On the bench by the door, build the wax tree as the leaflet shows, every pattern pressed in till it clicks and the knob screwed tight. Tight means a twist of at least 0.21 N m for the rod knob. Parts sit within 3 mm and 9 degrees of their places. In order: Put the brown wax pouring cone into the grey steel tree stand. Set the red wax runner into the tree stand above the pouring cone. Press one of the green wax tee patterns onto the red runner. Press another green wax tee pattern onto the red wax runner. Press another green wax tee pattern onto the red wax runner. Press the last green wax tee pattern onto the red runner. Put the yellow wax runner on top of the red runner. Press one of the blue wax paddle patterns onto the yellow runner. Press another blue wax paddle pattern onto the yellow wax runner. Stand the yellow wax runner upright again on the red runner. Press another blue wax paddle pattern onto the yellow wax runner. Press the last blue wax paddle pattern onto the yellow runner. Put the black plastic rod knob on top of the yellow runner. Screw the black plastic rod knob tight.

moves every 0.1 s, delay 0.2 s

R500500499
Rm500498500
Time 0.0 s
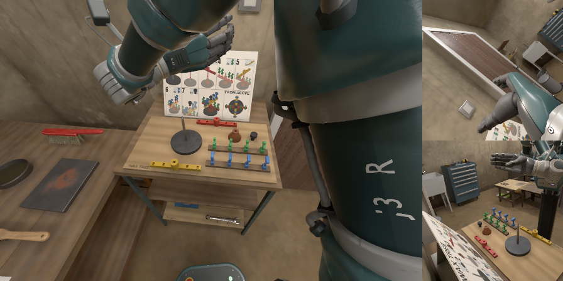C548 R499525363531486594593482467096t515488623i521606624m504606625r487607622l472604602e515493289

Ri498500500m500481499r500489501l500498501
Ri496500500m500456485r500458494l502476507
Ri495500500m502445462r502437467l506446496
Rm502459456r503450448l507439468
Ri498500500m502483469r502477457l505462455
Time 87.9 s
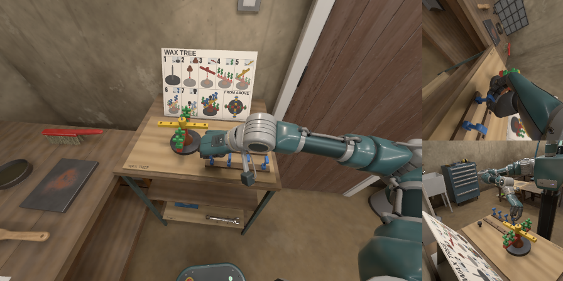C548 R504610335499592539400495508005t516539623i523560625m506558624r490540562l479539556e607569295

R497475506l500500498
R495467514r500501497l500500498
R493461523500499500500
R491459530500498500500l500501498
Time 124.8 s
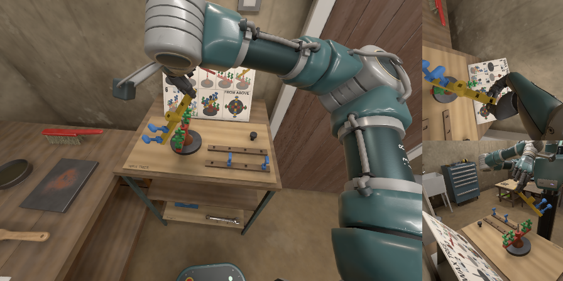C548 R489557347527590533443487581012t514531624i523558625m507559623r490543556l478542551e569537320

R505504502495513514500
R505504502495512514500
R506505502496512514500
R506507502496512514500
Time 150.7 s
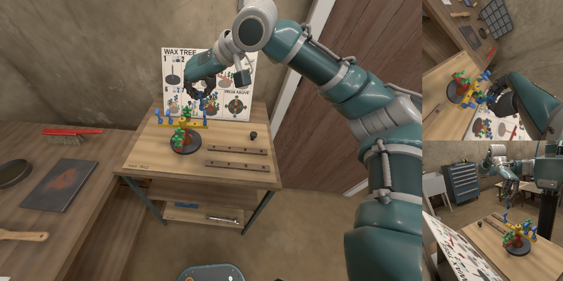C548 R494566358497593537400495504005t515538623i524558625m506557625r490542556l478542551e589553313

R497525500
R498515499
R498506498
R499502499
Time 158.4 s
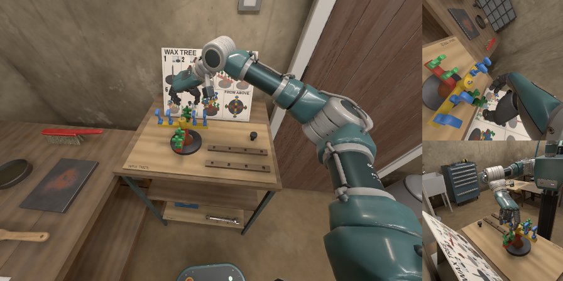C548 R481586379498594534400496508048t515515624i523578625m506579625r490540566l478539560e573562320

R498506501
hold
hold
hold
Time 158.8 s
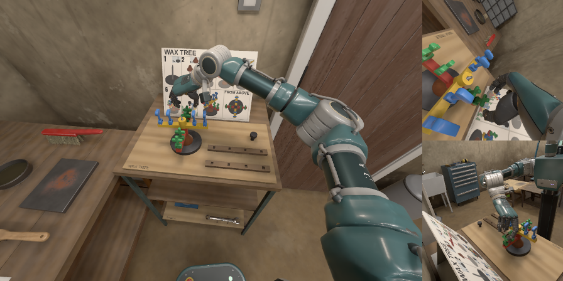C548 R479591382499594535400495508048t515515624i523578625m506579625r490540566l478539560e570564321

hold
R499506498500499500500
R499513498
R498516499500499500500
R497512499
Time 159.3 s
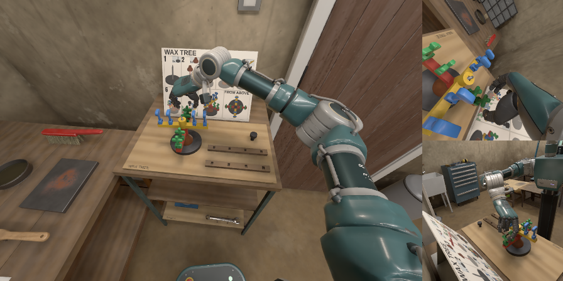C548 R479593382498594535400495508048t515515624i523578625m506579625r490540566l478539560e570564321

R495507499
R494502498
R495499499
R496499499
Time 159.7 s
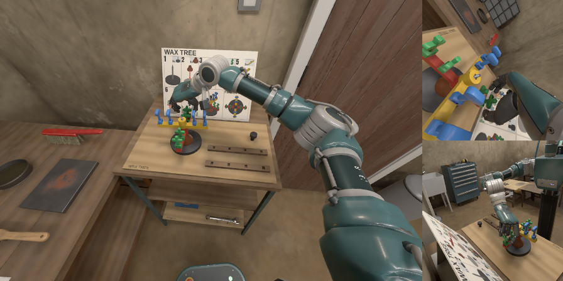C548 R478597382498594535400495507048t515515624i523578625m506579625r490540566l478539560e570567320

hold
R498499499
hold
hold
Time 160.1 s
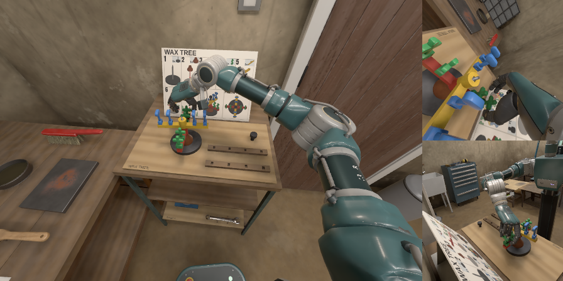C548 R477597382498594535400495507049t515515624i523578625m506579625r490540566l478539560e569567321

hold
R503500499
R507500498
R508500498
R505499498
R503499498
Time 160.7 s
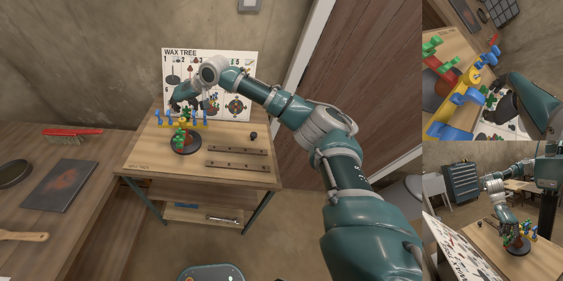C548 R479597382498594535400495507049t515515624i523578625m506579625r490540566l478539560e570567320

hold
R501500499
hold
R500500499
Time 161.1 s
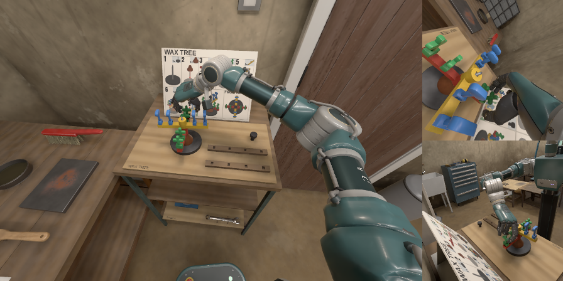C548 R480597382498594535400495507049t515515624i523578625m506579625r490540566l478539560e571568320

hold
hold
R500499499
R501499499
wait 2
R499500498
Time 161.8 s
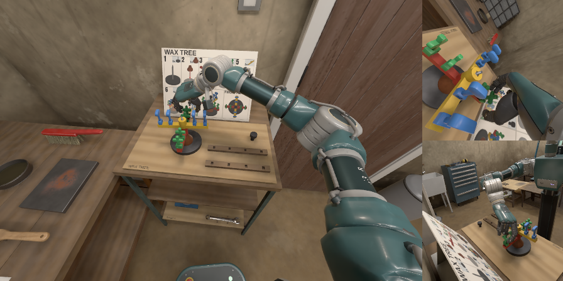C548 R481597382498594535400495507049t515515624i523578625m506579625r490540566l478539560e572568320

hold
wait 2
R497489499
R496479499500499500500t500504500i500498500m500498500
R504470497499499500500i500499500m500499500
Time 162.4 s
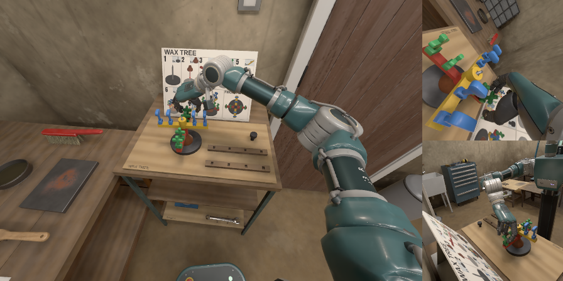C548 R481597382498594535400495507049t515515624i523578625m506579625r490540566l478539560e572568320

R517471494497498499500t501510499i500496500m500496499r500500498l501501498
R536481491494496499500t500501500i500501500m501500500r500500501l501500500e520490494
R549497488491495499500t500507499i500496500m500496500r500500499l500500499e530497488
R556509488490495499500t499497500i500499500m500499500r500500501l500500501
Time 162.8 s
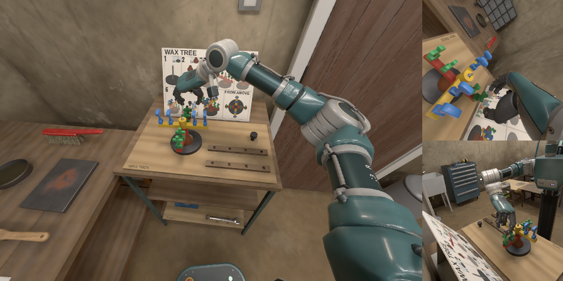C548 R485586381498595533400496505039t516522624i523576625m506576625r490540565l479539559e573563320

R556514488490494498500m500499500
R554518488490494498500
R553520488491495498500
R553522487491495498500
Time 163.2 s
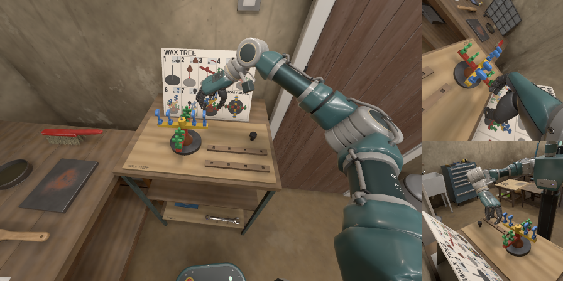C548 R507590376497598520400498498040t515520624i523574625m506575625r490540566l479539559e585564314

R553522488491495498500
R552524488491495498500e519506484
R550525489492496498500e518504484
R543524490495497499500
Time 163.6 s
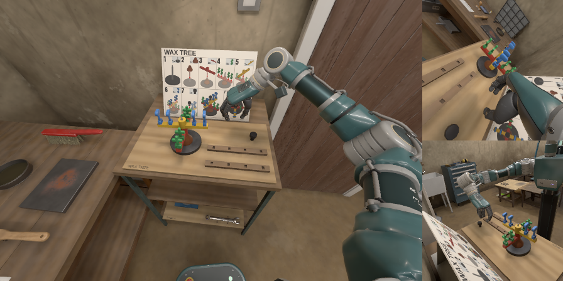C548 R529599371498600508400499491041t515519624i523575625m506575625r490540566l479539560e595568307

R534522492497498499500
R520516494
R509510496
R502505498
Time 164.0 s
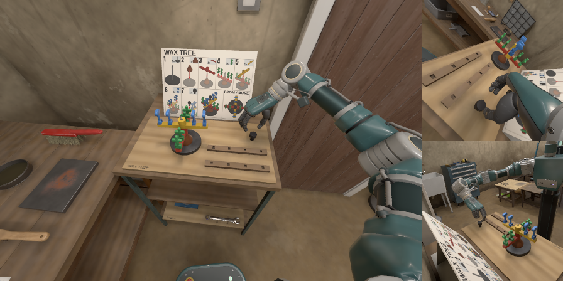C548 R545608368499600501401499487041t515519624i523575625m506575625r490540566l479539560e601570301

hold
hold
hold
hold
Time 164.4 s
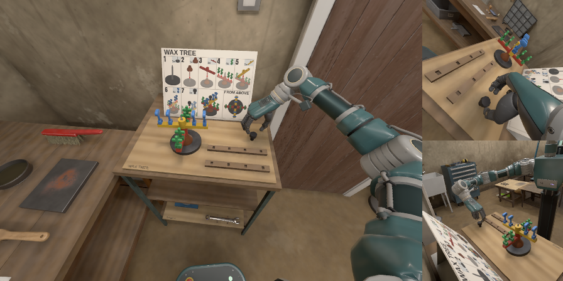C548 R547611367500600501401500487041t515519624i523575625m506575625r490540566l479539560e603571299

hold
hold
R499498499
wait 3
R499506499499500500500
R499512498499499500500t500502500i500498500m500498500
R499515498t500501500i501500500m500500501
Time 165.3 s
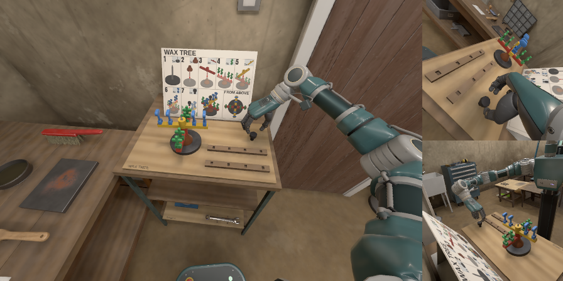C548 R547610367500600501401500487041t515519624i523575625m506575625r490540566l479539560e602571299

R499513499t501507500i500497500m500497500r500500499l500500499
R499509499t500503500i500497500m500497500r500500501l501500500
Rt500505500m500497499r500500499
Rt500499500i500499500m500498500r500500501l500500501
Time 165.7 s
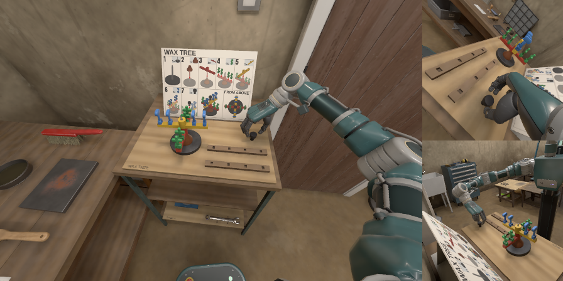C548 R547615367499600500401499486037t515521624i524573625m506574625r490540566l479539559e602573299

Rt500502500i500499500r500500499l500500499
Rt501507498i500496499m500496499r500501498l500500498
Rt500503500i500496500m500496500r500501500l501500500
Rt500502501m500496501r500500501l500500501
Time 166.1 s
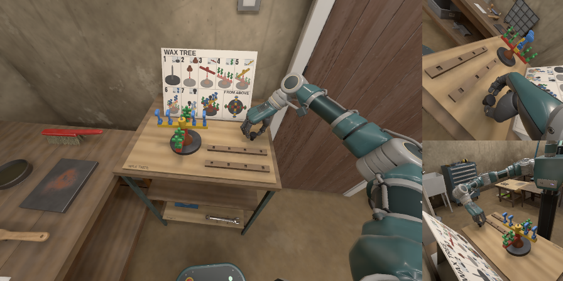C548 R547617367499600500401499486031t515524624i524571625m506571625r490540566l479539560e602574299

Rt499495501i500497501m500502501
Ri500496500
Ri500495500
Rt500499500i500495500
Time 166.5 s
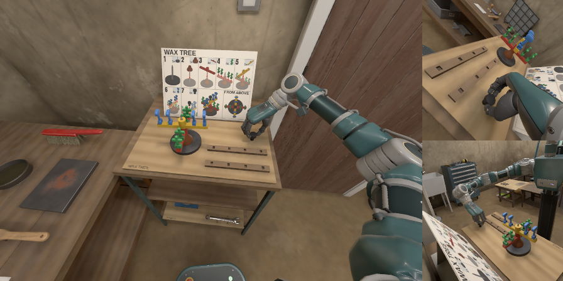C548 R547617367499600500401499486026t515526624i524567625m506567626r490540566l479539559e602574299

Ri500495500
Rt501505499i500499499m500497499
Rt501510498i499498498m500495498r500500497l500500498
Ri499498499m500496499l501500497
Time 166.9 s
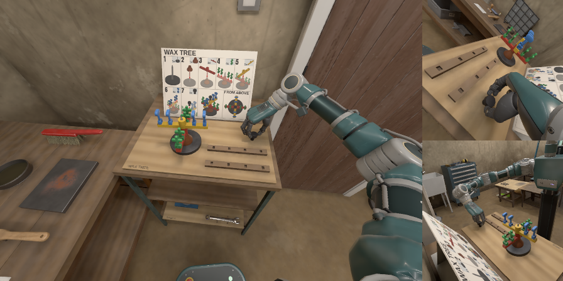C548 R547617367499600500401499486028t515523624i524562626m506570626r490540566l479539560e602574299

R499497499t500507499i499496499r500500497
R498489499t501506499i499494499m500498500r500500497l501501497
R495477499t501507499i499492498m500497499r500500497
R487464498500502500500t501509498m500497499r500500497l500500498
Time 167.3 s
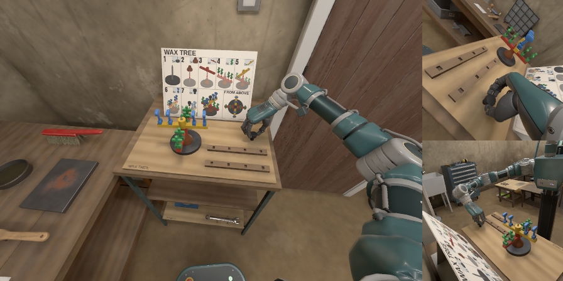C548 R547616367500600500401500486024t515527624i524564625m506567624r490540563l479539557e602574299

R478454498500504500500t501510498r500500497l500500498e496482508
R469451497500507500500t501512498i499492498m500496499l500500498
R463453497500509500500r500501497l500501498
R458458496500510500500t502512497i499491497m500495498l500501498
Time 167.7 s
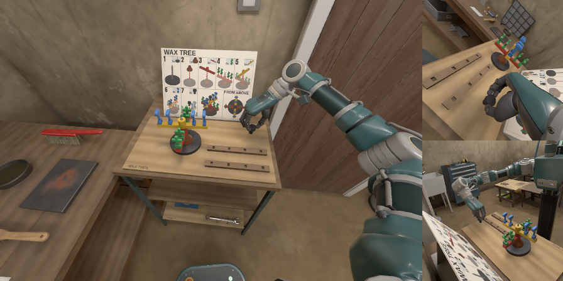C548 R542604367499600500401499489023t514527624i524563625m506566624r490540560l479540554e601569301

R455460496500511500500
R452464495500512500500
R450466495500512500500i498492498r499502499l500501499e481483515
R448470495500512500500e479480516
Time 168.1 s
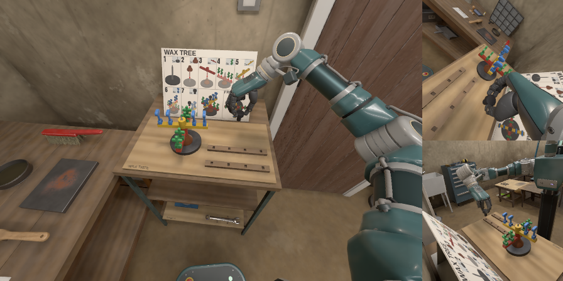C548 R527587366500600500400500502022t514527624i524562625m507565624r490541557l478541552e597563306

R447473496501513500500
R445479495501513500500t502513497
R444482495500513500500
R443493494500512500500
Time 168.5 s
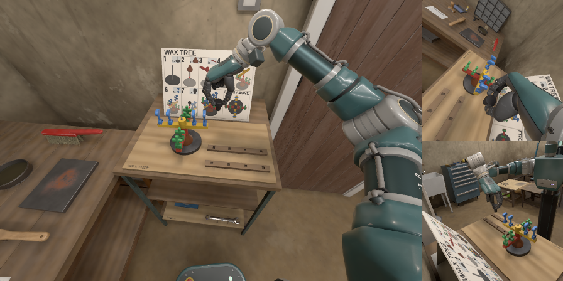C548 R507574364500600500402500519022t514527624i524562626m507565624r490543556l478542551e588555313

R445503495500511500500i498491497
R457516496501507501500t503514497m499495499e477501509
R473524497501504500500t503516496i498490497m499494499
R488523498m500494498
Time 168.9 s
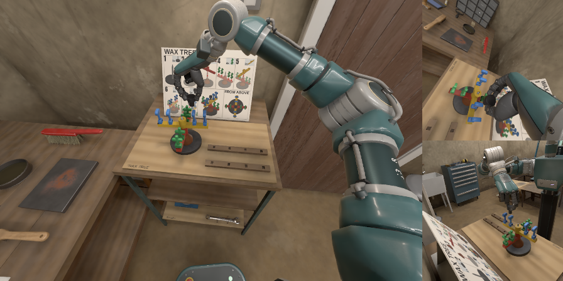C548 R484570363500600500407501536022t514527624i524562626m507565624r490543556l478542551e575550319

R495515498
hold
R500502499t501511497i499492497m500497499
hold
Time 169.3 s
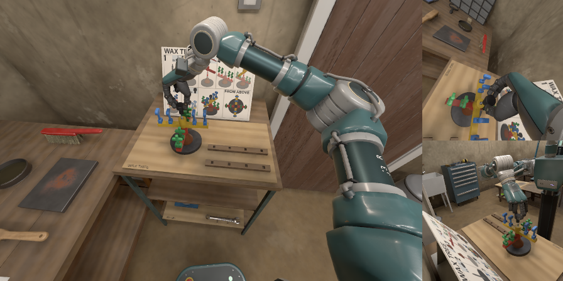C548 R477578362500600500408500539021t515527624i524562626m506564624r490543556l478542551e571552321

R499500499
hold
hold
R499501498498500500500
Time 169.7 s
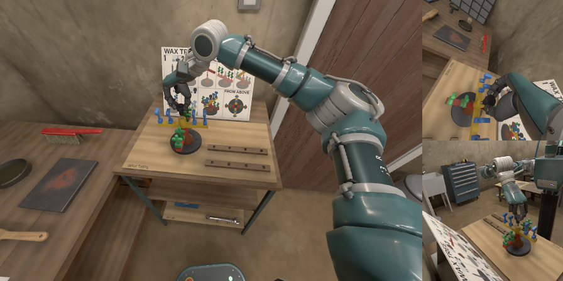C548 R477579362500600500408500539022t515526624i524562625m506565624r490543556l478542551e571553321

R498502497497500500500
R498505498
R498506498
R499508499
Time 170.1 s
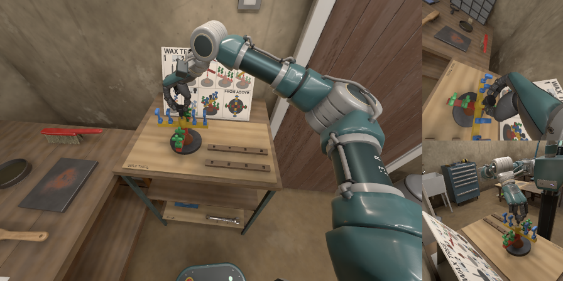C548 R477579362500600498408501539022t515526624i524562625m506565624r490543556l478542551e571553321

R500509499t501513497m500496498
R500509500500504499500t501514497i498492498
R500503499502508500500t501512497i499493498
R500502499503511500500t502512497
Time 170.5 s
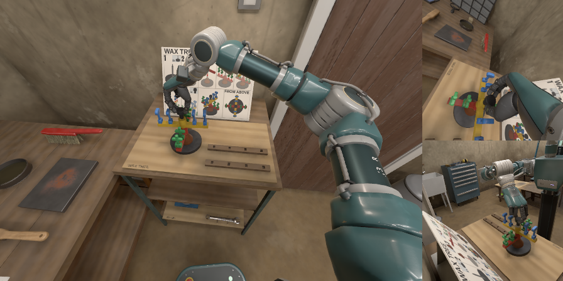C548 R477582362500600498408501539022t515527624i524562625m506565624r490543556l478542551e571555321

R500502500502514500500t503514497i498491497m499494498
R500503500501527500500t503515496i498490497m499493498e499502501
R500503500500542500500t503516496
R500502499500552500500
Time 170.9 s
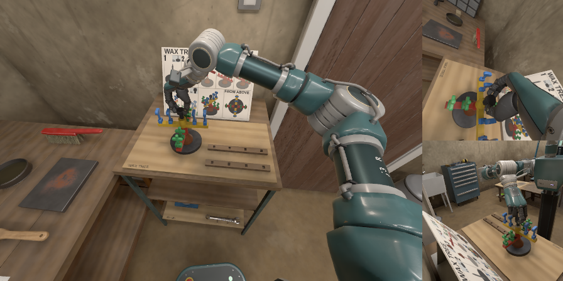C548 R477583362500600500416500554021t515527624i524562625m506565624r490543556l478542551e572554321

R501502499500557499500
R500502499500560499500e465484508
R500502498501561499500
R500502498501560499500e449480506
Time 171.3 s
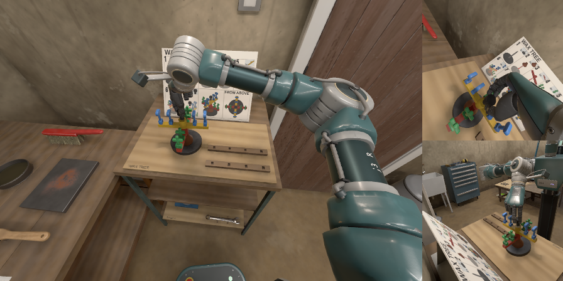C548 R477584363499600500472500596021t515528624i525563626m506565624r490543556l478542551e567552322

R500502497500560499500t501513497e448467501
R500502497500549499500t500506499i499495499m500497499e457462496
R500501497500533499500t500499500i500501500m500501500e470473495
R501501497500503499500t500499500e495476494
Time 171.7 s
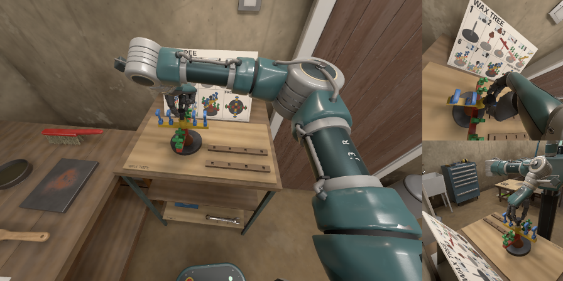C548 R477584363499600501551500586021t515528624i525563626m506565625r490543556l478542551e549543324

R501502498500473499500t500498500i500501500m500501500e522482495
R501500498500452500500t500498500i500501500m500502500
R500499498499444500500t500496500i500503500m500504500
R499499499500441500500t500497500i499503499m500503500
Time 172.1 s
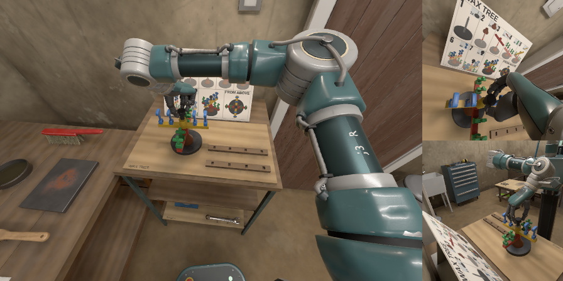C548 R478584362500600501544499590026t515526624i525566626m506567625r490543556l478542551e546532322

R499500500500440500500t500499500m500501500
R499500499500442501500m500499500
R499499499500445501500i500503500m500499500r500498503l500499501
R498498499501449501500i500502500m500501500r500498506l501498505
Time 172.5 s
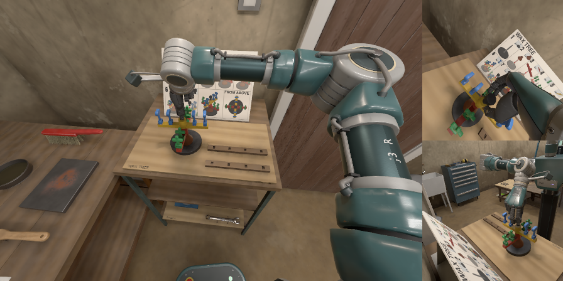C548 R477584362501600500466500594031t515523624i524569625m506570625r490543556l478542551e565536320

R498498500501453501500t500499500r500499505l500498504e511520499
R498499500500463501500t500504500i499495500m500496500r500499507l501498507
R499499500500478501500m500496500
R499500498500490501500t500504500i500495500m500496500
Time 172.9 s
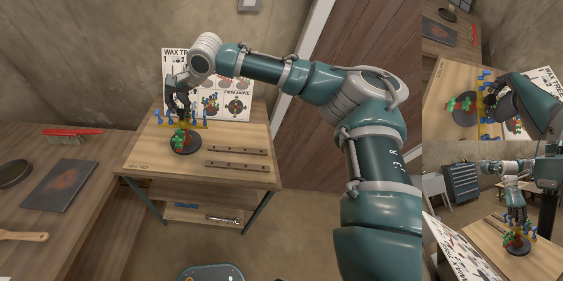C548 R477584362500600501414500551032t515523624i524571625m506571625r490541561l478540555e574545319

Rt500499500i500495500m500496500
Ri500495500
Rt500502500i500499500m501500500
Rt501510498i499497498m500498498r500501499l500501499
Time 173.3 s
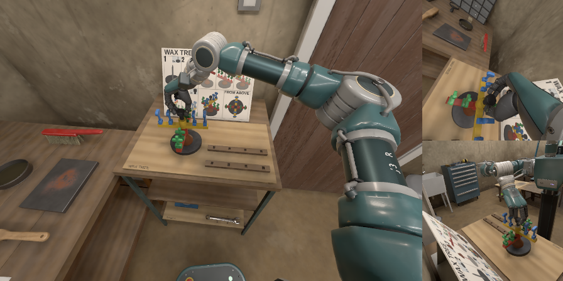C548 R477584362499600501408499539025t515525624i524565626m506566625r490540566l479539559e574548319

R500500499500501499500t501516496i499494497m500495497r500500497l501500497
R499499499500508499500t501517495i499492497m500493497l501500497
R498499499500517500500i499491498m500492498r500500497l501501497
R498499499500530500500t501515496r500500497l501501497
